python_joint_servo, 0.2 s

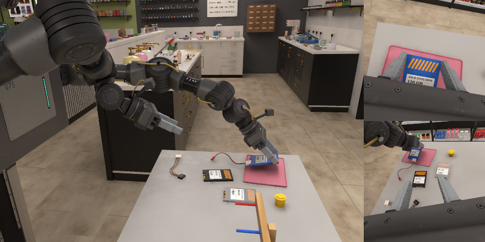R joints 117 -3 -108 119 -71 -43 12, 542 57 222, 79 32 -53, 38 -92 0, 52. L joints 89 9 -123 35 -31 6 -55, 860 226 57, 66 -8 -75, -12 -99 0, 69. Torso joints 716. Camera 688 -707 524, -15 93 -34, 99 15 -3
right.servo_j([2.036, -0.057, -1.890, 2.077, -1.240, -0.752, 0.214])
right.gripper.move(0.052)
left.servo_j([1.559, 0.166, -2.155, 0.604, -0.539, 0.099, -0.969])
left.gripper.move(0.069)
torso.move(0.716)

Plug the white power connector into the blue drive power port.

left.servo_j([1.543, 0.143, -2.161, 0.553, -0.535, 0.121, -0.973])
left.gripper.move(0.059)
